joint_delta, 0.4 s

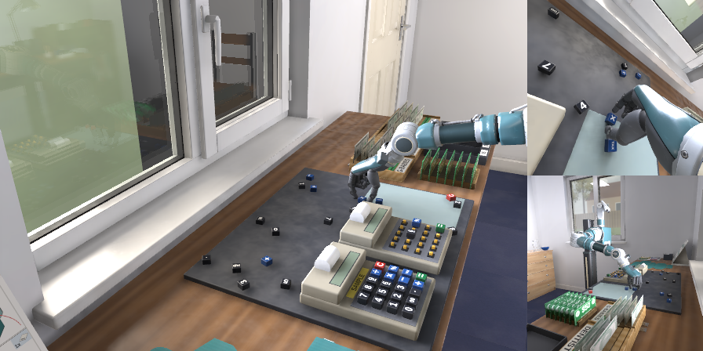R joints 70 79 -85 79 80 -38 14, 556 -522 784, -1 0 -100, 99 -16 -1, 17, tips 15 24 124, 16 69 126, 6 43 74, -10 41 66, -21 39 59. Torso joints 596. Base. Camera 224 684 1413, 43 -80 -42, -88 -47 -1

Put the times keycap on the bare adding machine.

R500500500499500501500492t500505500i500494500m500500500r500500500l500500500
